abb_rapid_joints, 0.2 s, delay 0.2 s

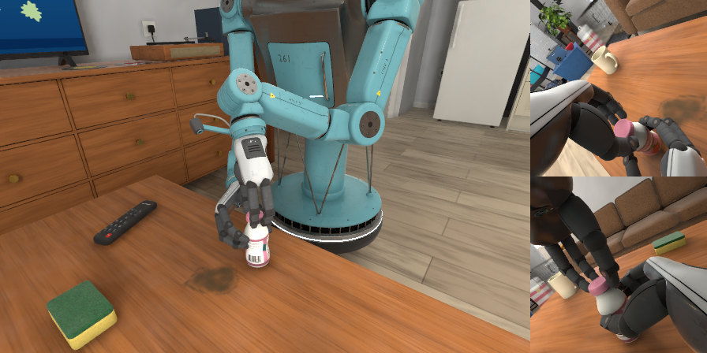R joints 39 -13 -37 58 -9 -2 85, 609 177 503, 19 92 -34, 98 -21 0, 36, tips 16 22 124, 21 74 125, 4 72 125. L joints 50 1 -29 95 -26 -110 77, 613 179 550, 0 -1 -100, -50 -86 1, 32, tips 19 -22 124, 23 -69 125, 5 -70 125. Torso joints 30. Camera 941 481 837, -69 -58 -43, -63 78 -3
T_ROB_R: MoveAbsJ [39.4,-13.0,-37.4,58.4,-9.0,-2.4,84.7], vmax, fine, tool0;
T_ROB_R: g_MoveTo 36.3;
T_ROB_R: Set_thumb [15.8,21.8,123.9];
T_ROB_R: Set_index [20.5,74.0,125.2];
T_ROB_R: Set_middle [3.9,72.2,124.8];
T_ROB_L: MoveAbsJ [49.6,1.5,-29.1,94.7,-25.8,-110.4,76.7], vmax, fine, tool0;
T_ROB_L: g_MoveTo 32.4;
T_ROB_L: Set_thumb [19.5,-22.2,123.7];
T_ROB_L: Set_index [23.3,-69.0,124.9];
T_ROB_L: Set_middle [4.8,-70.2,124.9];
Set_torso [30.1];

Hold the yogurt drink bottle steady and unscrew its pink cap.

T_ROB_R: MoveAbsJ [39.4,-12.9,-37.4,58.2,-8.9,-2.6,84.7], vmax, fine, tool0;
T_ROB_R: g_MoveTo 21.7;
T_ROB_R: Set_thumb [18.3,61.3,107.9];
T_ROB_R: Set_index [20.1,45.7,115.8];
T_ROB_R: Set_middle [4.4,56.6,119.3];
T_ROB_L: MoveAbsJ [46.0,12.7,-31.5,105.6,-10.9,-97.8,58.3], vmax, fine, tool0;
T_ROB_L: g_MoveTo 37.9;
T_ROB_L: Set_thumb [15.5,-20.2,123.7];
T_ROB_L: Set_index [23.2,-73.3,125.5];
T_ROB_L: Set_middle [5.8,-73.2,124.9];
